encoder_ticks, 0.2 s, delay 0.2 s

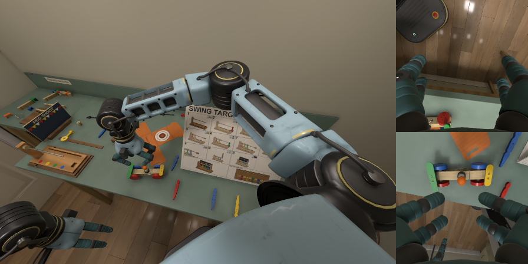R joints 93 13 -102 86 -82 78 12, 454 11 141, -6 4 -100, -52 -85 0, 40, tips 19 -29 115, 19 28 115, -19 28 115, -19 -28 116. L joints 82 71 -106 134 -109 75 120, 331 234 77, 0 0 -100, 58 82 0, 105, tips 19 63 131, 19 -59 133, -19 -63 131, -19 64 131. Torso joints 742. Base. Head -32 50. Camera 119 -39 618, 54 -34 -77, -53 -85 0
3109,2200,883,3021,1116,2932,2185,40,19,-29,115,19,28,115,-19,28,115,-19,-28,116,2980,2858,839,3569,806,2898,3418,105,19,63,131,19,-59,133,-19,-63,131,-19,64,131,742,0,0,2048,1686,2617

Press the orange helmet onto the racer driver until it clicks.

3117,2202,890,3019,1123,2942,2181,7,19,-18,108,19,12,105,-19,12,105,-19,-13,105,2980,2857,839,3569,806,2897,3418,105,19,63,131,19,-59,132,-19,-63,131,-19,64,131,742,0,0,2048,1686,2617
